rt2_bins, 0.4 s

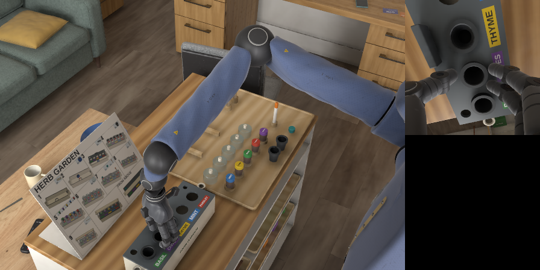R 716 201 119, 0 0 -100, -95 32 0, 48, tips 0 -36 177, 15 35 178, -15 35 178. Base. Camera 131 930 1407, 37 -63 -68, -86 -51 0

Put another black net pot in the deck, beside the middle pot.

0 128 127 139 128 128 128 167 128 126 128 128 129 128 128 129 128 128 128 128
